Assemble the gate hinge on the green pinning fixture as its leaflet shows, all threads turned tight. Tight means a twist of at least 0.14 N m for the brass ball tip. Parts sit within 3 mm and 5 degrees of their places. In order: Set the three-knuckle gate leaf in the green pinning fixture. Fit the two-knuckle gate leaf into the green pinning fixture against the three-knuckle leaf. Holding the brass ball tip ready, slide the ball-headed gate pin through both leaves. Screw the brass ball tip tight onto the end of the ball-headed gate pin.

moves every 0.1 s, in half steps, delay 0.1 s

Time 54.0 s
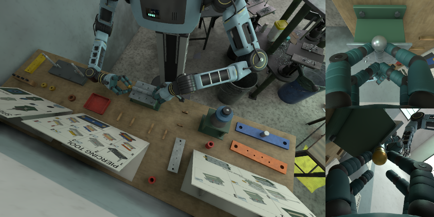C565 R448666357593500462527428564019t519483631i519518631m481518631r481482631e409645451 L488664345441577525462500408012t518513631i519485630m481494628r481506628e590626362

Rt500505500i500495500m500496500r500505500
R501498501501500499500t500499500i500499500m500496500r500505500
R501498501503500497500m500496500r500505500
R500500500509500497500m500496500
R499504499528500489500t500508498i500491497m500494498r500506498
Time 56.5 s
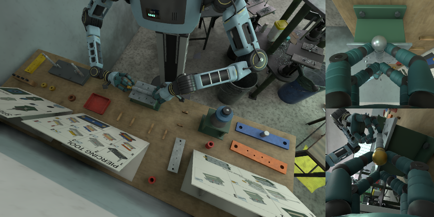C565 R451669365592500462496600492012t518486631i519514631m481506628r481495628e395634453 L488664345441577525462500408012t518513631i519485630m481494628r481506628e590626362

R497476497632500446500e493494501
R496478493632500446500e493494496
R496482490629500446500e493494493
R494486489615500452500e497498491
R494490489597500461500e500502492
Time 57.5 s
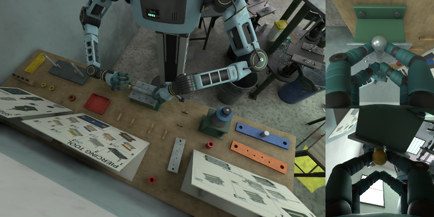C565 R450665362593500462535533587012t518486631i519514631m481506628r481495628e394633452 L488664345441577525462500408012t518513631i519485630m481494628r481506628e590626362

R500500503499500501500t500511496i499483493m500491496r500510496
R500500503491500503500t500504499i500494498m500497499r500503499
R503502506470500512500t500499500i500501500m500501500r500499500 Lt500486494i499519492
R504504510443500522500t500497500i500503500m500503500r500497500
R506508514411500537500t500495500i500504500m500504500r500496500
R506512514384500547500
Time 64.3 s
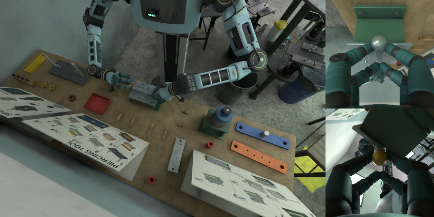C565 R451665362593500462533547582012t518486631i519514631m481506628r481495628e396634453 L488664345441577525462500408012t518513630i519485631m481494628r481506628e590626362

R499498499 Li498520491
Li498520491
Li498520491
Li498520491
Li498520491
Li498520491
Li498520491
R500500503 Li498520491
Li498520491
Li498520491
Li498520491
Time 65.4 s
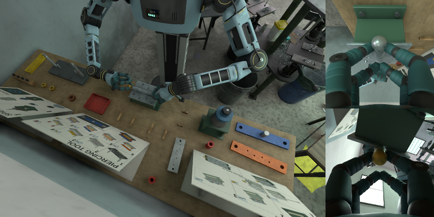C565 R450665362593500462535533587012t518486631i519514631m481506628r481495628e395634453 L488664345441577525462500408012t518513630i519485631m481494628r481506628e590626362

Li498520491
Li498520491
Rt501511496i499483493m500491496r500509496 Lt501487494i498520491
R500500503499500501500t500504499i500494498m500497499r500503499 Li498520491
R500500503491500503500t500499500i500501500m500501500r500499500 Li498520491
R501502507470500512500t500497500i500503500m500503500r500497500 Li498520491
R504504510443500522500t500496500i500505500m500504500r500496500 Li498520491
R506508514409500536500 Lt500487495i498520491
R506514514384502547500i500502500e535526519 Li498520491
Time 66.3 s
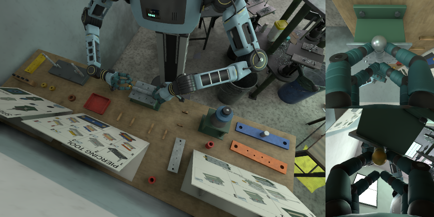C565 R451665363593500463532553579020t518482631i519518631m481509628r481492628e397636454 L488664345441577525461500408012t519513630i519485631m481494628r481506628e590626362

R504518513368502554500m500505501r500494501 Li498520491
R504522510362502557500m500506502r500493502 Li498520491
R503522506362500557500m500507502r500493502 Li498520491
R501522501362500557500r500494502 Li498520491
R499522496362500557500m500504501 Li498520491
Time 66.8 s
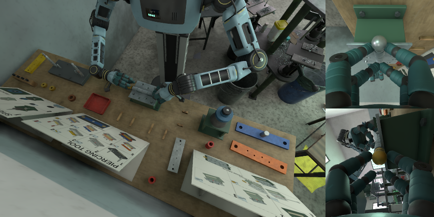C565 R451669365592500462499600498022t518481631i519519631m481516630r481484630e407642457 L488664345441577525462500408012t519513630i519485631m481494628r481506628e590626362

R497520491359500557500 Li498520491
R496518487359500557500 Li498520491
R494514483361500558500 Li498520491
R493510482361500558500e527518473 Li498520491
R493506479361500558500 Li498520491
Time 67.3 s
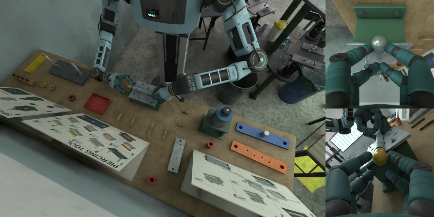C565 R450673362592500462466543416022t518481631i519519631m481519631r481481631e416648453 L488664345441577525462500408012t519513630i519485631m481494628r481506628e590626362

R492500480361500558500 Li498520491
R493494479362500557500 Li498520491
R493488482362500557500 Li498520491
R494484483361500558500 Li498520491
R494480489359500557500 Li499520491
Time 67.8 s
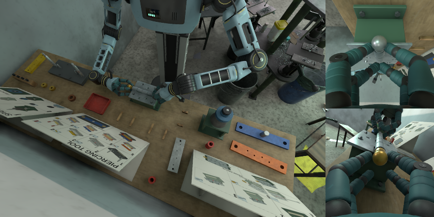C565 R448673358593500462470439427022t518481631i519519631m481519631r481481631e421651448 L488664345441577525462500408012t519513630i519485631m481494628r481506628e590626362

R497478491359500557500 Li499520491
R499476496362500557500 Li499520491
R500476500362500557500 Li499520491
R503476506362500557500 Li499520491
R503478509364500555500 Li499520491
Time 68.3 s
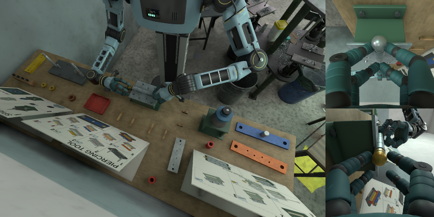C565 R448668356593500462507402518022t518481631i519519631m481519631r481481631e426653446 L488664345441577525462500408012t519513630i519485631m481494628r481506628e590626362

R504482513378500550500
R504486513398500542500
R504492510433500526500
hold
hold
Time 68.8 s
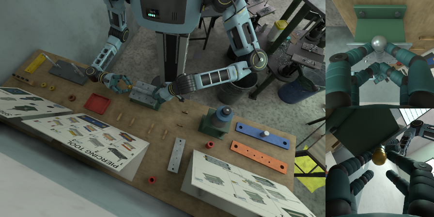C565 R449665358593500462532447578022t518481631i519519631m481519631r481481631e430653448 L488664345441577525462500408012t519513630i519485631m481494628r481506628e590626362

hold
hold
Rt500506500i500494500m500496500r500505500
R500498500
Ri500494500m500496500r500505500
R500498500503500500500t500500499i500499499m500496500r500505500
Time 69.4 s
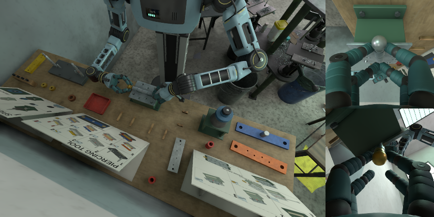C565 R449665358593500462532449579016t518484632i519516632m481516631r481485631e430654447 L488664345441577525462500408012t519513630i519485631m481494628r481506628e590626362

R500500500504500499500m500496500r500504500
R500500500509500497500m500496500
R499504499528500489500t500505499i500493498m500497499r500504498
R496506496554500478500t500510497i500485495m500490496r500511495
R496512493589500463500t500515495i500478491m500484492r500517491e477496494
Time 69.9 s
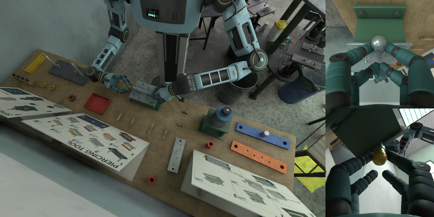C565 R449665358593500462530440574016t518484631i519516631m481511630r481490630e429653447 L488664345441577525462500408012t519513630i519485631m481494628r481506628e590626362

R494516491615500452500t501515494i500477490m500484492r500516492
R496520493632500446500r500513493
R497522497636500445500
R500522503639500445500t500514494
R501522507639500445500
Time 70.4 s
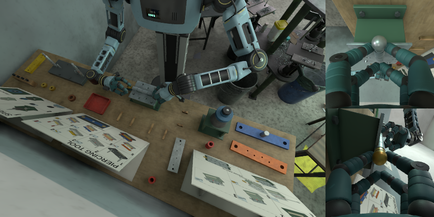C565 R448669356593500462499400500013t519486631i519515631m481507628r481496628e424652446 L488664345441577525462500408012t519513630i519485631m481494628r481506628e590626362

R504520513641500443500
R504518516639500442500
R507514518639500442500
R507510521638500443500e473488521
R508506523638500443500
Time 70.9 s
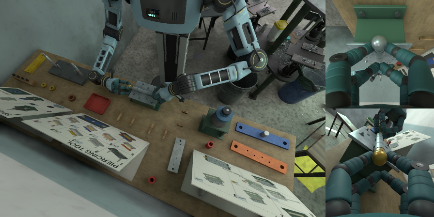C565 R449673358592500462466456417013t518486631i519515631m481507628r481496628e420651449 L488664345441577525462500408012t519513630i519485631m481494628r481506628e590626362

R510500524638500443500
R510494524639500442500
R508490523639500442500
R507486518639500442500
R506482517639500442500
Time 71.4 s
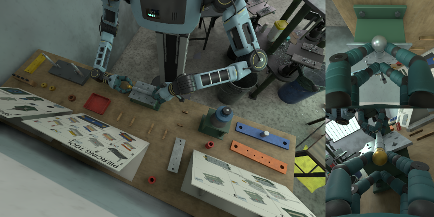C565 R451673363592500462469560426013t518486631i519515631m481507628r481496628e414647455 L488664345441577525462500408012t519513630i519485631m481494628r481506628e590626362

R504478513639500442500e453468512
R503476509639500442500 L501504501
R500474503639498442500
R499476499639498442500
R496478493638500443500
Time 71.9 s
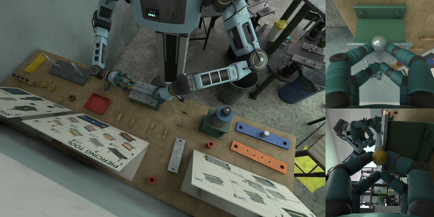C565 R452668365592500462507598516013t518486631i519515631m481507628r481496628e404640456 L488664345441577525462500408012t519513630i519485631m481494628r481506628e590626362

R494480489636500445500
R494484489622500450500
R494488489601500460500
R496494493564500474500
R497498497533500488500
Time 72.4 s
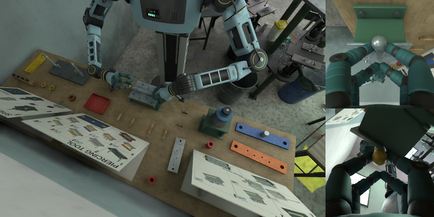C565 R451665362593500462534542584013t518486631i519515631m481507628r481496628e396634453 L488664345441577525462500408012t519513630i519485631m481494628r481506628e590626362

hold
hold
hold
R500500503497500500500t500511496i500483493m500490495r500509495
R500500503491500503500t500504499i500494498m500497499r500503499
R503502506470502512500t500499500i500501500m500501500r500499500
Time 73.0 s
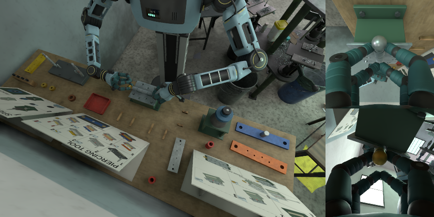C565 R450665362593500463535534587013t518485631i519515631m481507629r481495628e396634453 L488664345441577525462500408012t519513630i519485631m481494628r481506628e590626362

R504504510445502524500t500497500i500503500m500503500r500497500
R506508514411500537500t500496500i500504500m500504500r500496500
R506514514384500547500
R506518511368500554500e542532515
R504522510361500555500t500500499m500506501r500493501
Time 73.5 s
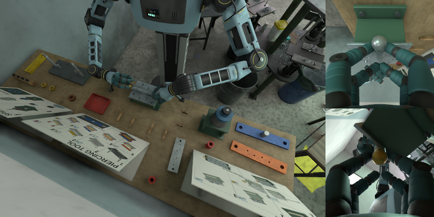C565 R451666364593500462522581555022t518481631i519519632m481511629r481491628e402639456 L488664345441577525462500408012t519513630i519485631m481494628r481506628e590626362

R503522506361500555500t500501500m500506502r500492502
R501524501361500555500t501500500m500506502r500492502
R500522494362500557500m500504501
R499520490361500558500m500503501r500496501
R496516487361500558500
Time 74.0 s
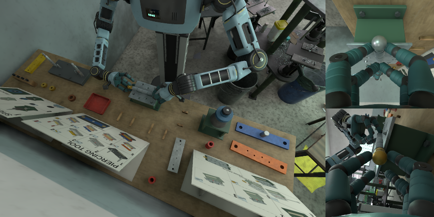C565 R451671364593500462483589458022t519481631i519520632m481517631r481483630e412646456 L488664345441577525462500408012t519513630i519485631m481494628r481506628e590626362

R493514484359500557500
R493510482361500555500 Lt499487495i501520491
R493506479361500555500e524516473 Li501520491
R493500479361502558500 Li501520491
R492494480361502558500 Li501521491
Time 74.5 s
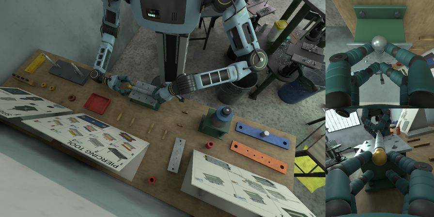C565 R450674360593499462462500407022t519481631i519520632m481519631r481481631e419650450 L488664345441577525462500408012t518513630i519485631m481494628r481506628e590626362

R492488483361500558500 Li501521491
R493484484361500558500
R496480487361500558500
R499478490361500555500
R499476496362500557500
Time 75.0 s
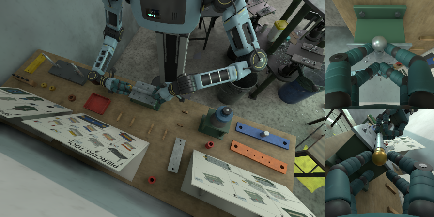C565 R448671357593500462483411459022t519481631i519520632m481519631r481481631e424652447 L488664345441577525462500408012t518513630i519485631m481494628r481506628e590626362

R500476500362500557500
R503476506361500558500
R504478510364500555500
R506482511378500550500
R506486511399500540500
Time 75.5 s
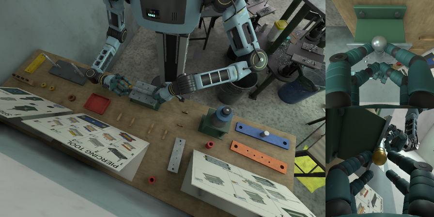C565 R448666357593500462522419554022t519481631i519520632m481519631r481481631e428653447 L488664345441577525462500408012t518513630i519485631m481494628r481506628e590626362

R503492509436500526500
R503496506467500512500
hold
hold
hold
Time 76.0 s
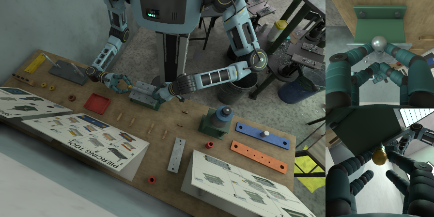C565 R449665358593500462533448579022t519481631i519520632m481519631r481481631e430654448 L488664345441577525462500408012t518513630i519485631m481494628r481506628e590626362

Rt499505500i500494499m500495500r500504500
hold
Rt500505500i500494500m500494500r500504500
Rt500500499i500499500m500494500r500504500
R500500500503500500500r500504501
R500500500509500497500r500504501
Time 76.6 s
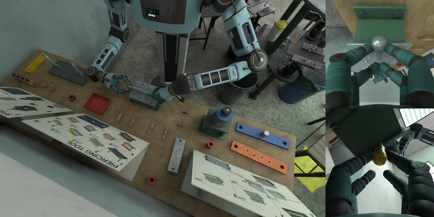C565 R449665358593500462532448579017t519484631i519516632m481512631r481486631e430654448 L488664345441577525462500408012t518513630i519485631m481494628r481506628e590626362

R497502497530500488500t500504499i500494498m500496498r500503499
R497506494555500476500t500509498i500486495m500489495r500510495
R496512493588500464500t500514495i500479491m500482491r500516491
R496516493615500454500t500514495i500478490m500483491r500516491
R496520493632500446500i500478490e472492494
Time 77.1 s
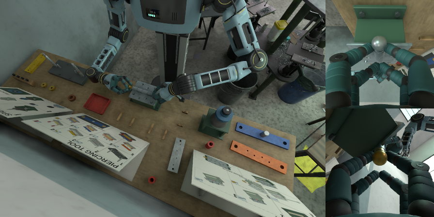C565 R449666357593500462522420555013t518486630i519515631m481504629r481493629e428653446 L488664345441577525462500408012t518513630i519485631m481494628r481506628e590626362

R497522497638500443500
R499524501638500443500
R501522507639500445500
R503520511641500443500
R504518516641500443500
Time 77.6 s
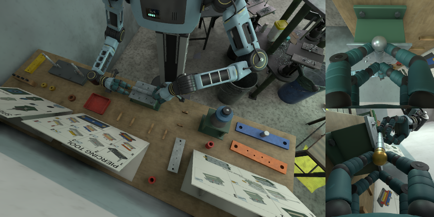C565 R448671356593500462484410460012t518486630i519514631m481504628r481493628e423652447 L488664345441577525462500408012t518513630i519485631m481494628r481506628e590626362

R507514518639500442500
R507510521638500443500
R508504523638500443500
R510500524638500443500e469484525
R510494524639500442500
